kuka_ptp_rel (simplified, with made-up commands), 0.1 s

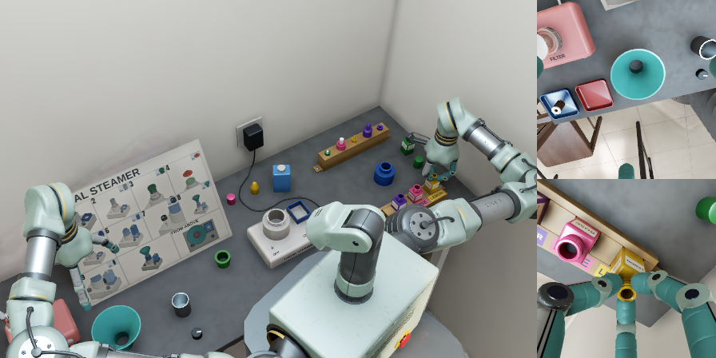R joints 116 118 -111 108 -140 118 -128, 188 -621 89, 0 0 -100, -18 -98 0, 11, tips 0 -13 146, 11 6 147, -13 7 146. L joints 111 46 -96 91 -118 123 -88, 515 286 284, 0 0 -100, 0 -100 0, 142, tips 0 82 147, 71 -41 147, -71 -41 147. Torso joints 401. Base. Camera -239 459 1378, 45 -45 -77, -72 -70 -2

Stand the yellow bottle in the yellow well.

R: PTP_REL {A1 0.49, A2 0.14, A3 -0.81, A4 -0.07, A5 -0.14, A6 -0.43, A7 0.19}
R: GRIP(0.0)
